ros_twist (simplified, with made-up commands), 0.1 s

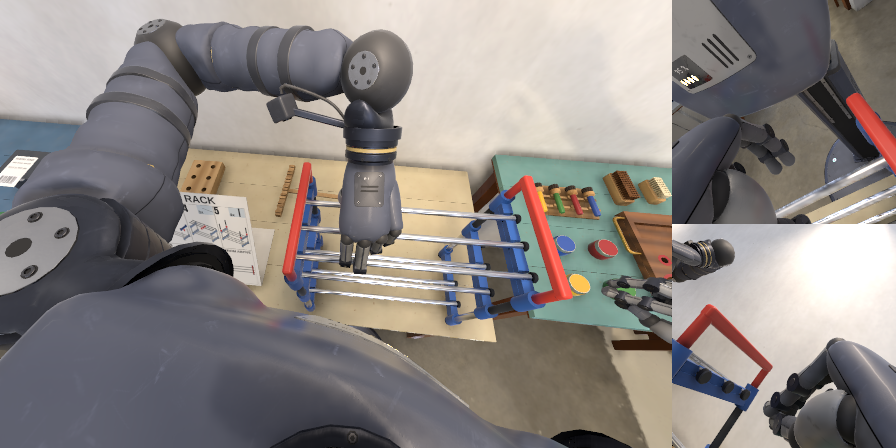R 374 -350 348, 41 76 -50, 24 44 87, 0, tips 13 41 124, 24 47 125, 6 51 124, -10 41 61, -21 40 55. L 252 65 401, 0 -1 -100, 91 40 0, 45, tips 15 -17 124, 24 -76 125, 7 -77 126, -10 -41 66, -22 -40 59. Base. Head 25 63. Camera 108 25 750, 41 19 -89, 42 -91 0

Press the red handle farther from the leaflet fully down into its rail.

right_twist: {linear: {x: 0.000, y: 0.000, z: 0.000}, angular: {x: 0.00, y: 0.00, z: 0.00}}
right_gripper: {position: 0.000}
right_thumb: {thumb_x: 0.000, thumb_y: 0.000, thumb_z: 0.000}
right_index: {index_x: 0.000, index_y: 0.000, index_z: 0.000}
right_middle: {middle_x: 0.000, middle_y: 0.000, middle_z: 0.000}
right_ring: {ring_x: 0.000, ring_y: 0.000, ring_z: 0.000}
right_little: {little_x: 0.000, little_y: 0.000, little_z: 0.000}
left_twist: {linear: {x: 0.146, y: 0.142, z: 0.092}, angular: {x: -0.01, y: 0.01, z: 0.83}}
left_gripper: {position: 0.045}
left_thumb: {thumb_x: 0.000, thumb_y: 0.000, thumb_z: 0.000}
left_index: {index_x: 0.000, index_y: 0.000, index_z: 0.000}
left_middle: {middle_x: 0.000, middle_y: 0.000, middle_z: 0.000}
left_ring: {ring_x: 0.000, ring_y: 0.000, ring_z: 0.000}
left_little: {little_x: 0.000, little_y: 0.000, little_z: 0.000}
cmd_vel: {linear: {x: 0.000, y: 0.000}, angular: {z: 0.00}}
head: {pan: 0.00, tilt: 0.00}
